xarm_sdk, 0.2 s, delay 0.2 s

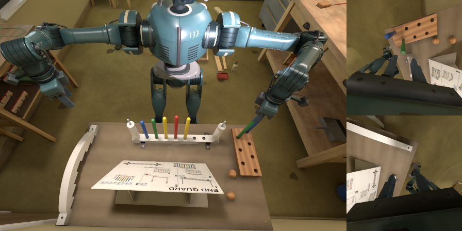R 387 -413 331, -1 0 -100, -87 -50 1, 48. L 409 323 265, 1 0 -100, 87 -50 1, 35. Base. Camera 726 -16 807, -50 0 -87, -2 100 1
right.set_servo_cartesian([387.0, -413.0, 330.6, 179.6, 0.3, -60.0])
right.set_gripper_position(371)
left.set_servo_cartesian([408.6, 323.2, 265.4, 179.7, -0.2, 60.2])
left.set_gripper_position(269)
base.move(0.0, 0.0, 0.0)

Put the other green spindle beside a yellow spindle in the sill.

right.set_servo_cartesian([387.0, -413.1, 330.3, 179.6, 0.3, -60.0])
left.set_servo_cartesian([409.2, 332.3, 248.7, 179.7, -0.5, 60.2])
base.move(-0.1, 0.0, 0.0)
